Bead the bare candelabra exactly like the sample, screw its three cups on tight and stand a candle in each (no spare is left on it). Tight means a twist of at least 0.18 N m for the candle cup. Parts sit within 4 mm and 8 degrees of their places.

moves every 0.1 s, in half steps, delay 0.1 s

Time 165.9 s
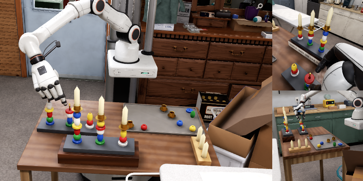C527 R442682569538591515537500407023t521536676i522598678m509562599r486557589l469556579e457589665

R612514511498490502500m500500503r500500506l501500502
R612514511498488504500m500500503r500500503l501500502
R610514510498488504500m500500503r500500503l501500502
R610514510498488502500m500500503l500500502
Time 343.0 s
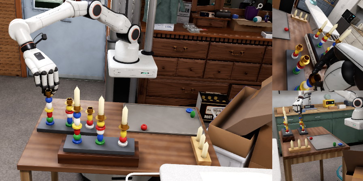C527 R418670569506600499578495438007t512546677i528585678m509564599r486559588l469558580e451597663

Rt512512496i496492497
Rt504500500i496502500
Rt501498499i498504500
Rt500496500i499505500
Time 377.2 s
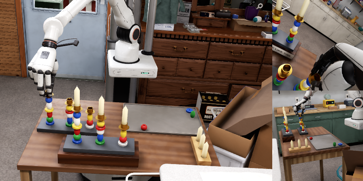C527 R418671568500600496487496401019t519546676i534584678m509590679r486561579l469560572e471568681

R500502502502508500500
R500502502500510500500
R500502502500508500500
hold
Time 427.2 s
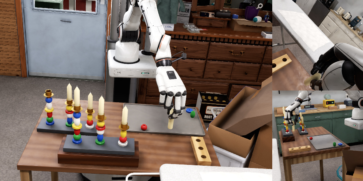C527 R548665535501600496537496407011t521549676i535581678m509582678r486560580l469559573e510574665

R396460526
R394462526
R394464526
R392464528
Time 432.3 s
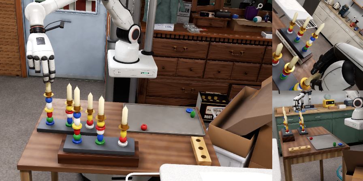C527 R417656568501600498538497407011t521550677i534581678m509582678r486561579l469560572e463575676

hold
R502498504
hold
hold
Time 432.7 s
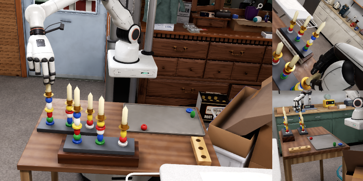C527 R417657569501600498538497407011t521550677i534581678m509582678r486561579l469560572e463575677

R502496502t501509497i498494498m500497499
Rt500503499i499498499m500499499
R502494502t500499500i500501500m500501500
R502490502t500499500m500501500
R502472502t500498500i500502500m500502500
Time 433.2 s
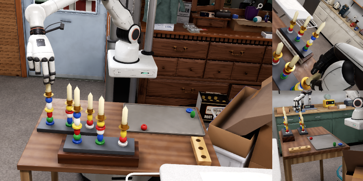C527 R417655569501600498538497407014t521548677i534583678m509583678r486561579l469560572e463575677

R502448504t500498500i500502500m500503500
R503420506t501495500i500507500m500506500r500499502l500499502
R508404515t501491500i500511500m500510500r500500505l500500504
R521412543r500499506l500498505
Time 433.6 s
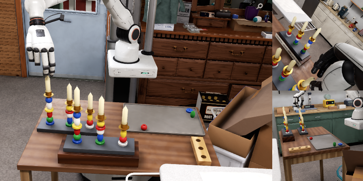C527 R418641570501600497538497407025t522543677i534590678m509589678r486561582l468559574e465572679

R531438566r500495507l501497508
R529472560t500499500r500496506
R522500541r500498506l501500504
R512510521r500501505l501500502
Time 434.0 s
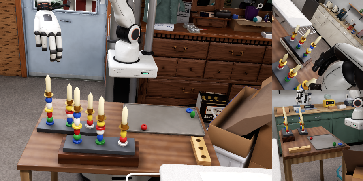C527 R423633581501600497538497407035t522538677i534595678m509594678r486557590l469556582e472564689

Rr500500503l501500502
Rr500500502
Rl501499501
R502500502
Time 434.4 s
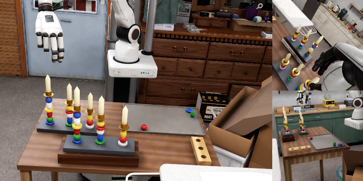C527 R424634582501600498538497407035t522538677i534595678m509594678r486557594l470555584e473564689

hold
hold
R500500502
hold
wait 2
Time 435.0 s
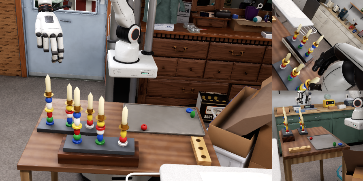C527 R424634582501600498538497407035t522538677i534595678m509594678r486557594l470555584e472564689

hold
hold
hold
hold
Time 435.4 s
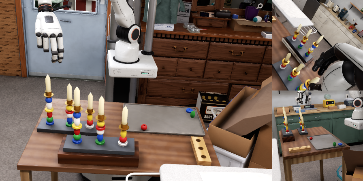C527 R424634582501600498538497407035t522538677i534595678m509594678r486557594l470555584e472564689

hold
hold
hold
hold
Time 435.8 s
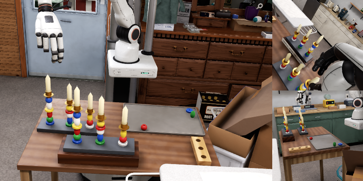C527 R424634582501600498538497407035t522538677i534595678m509594678r486557594l470555584e472564689

done
